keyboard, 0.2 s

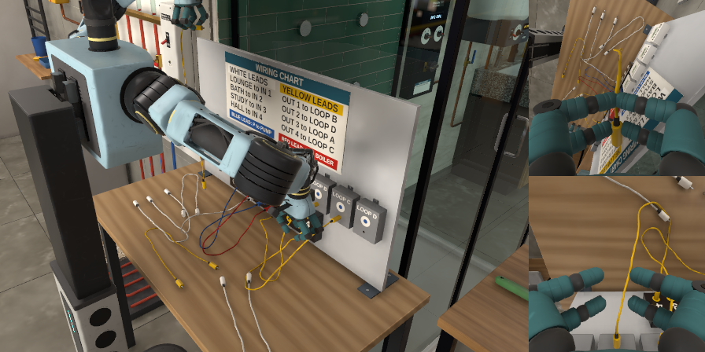R 93 681 903, 3 100 2, -62 0 78, 24, tips 19 -20 110, 19 20 109, -19 20 109, -19 -20 109. L -224 259 1376, 4 100 -2, 45 0 89, 0, tips 19 4 107, 19 -5 108, -19 -11 107, -19 11 107. Base. Camera 884, 0 49 87, 100 -1 0

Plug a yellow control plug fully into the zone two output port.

-
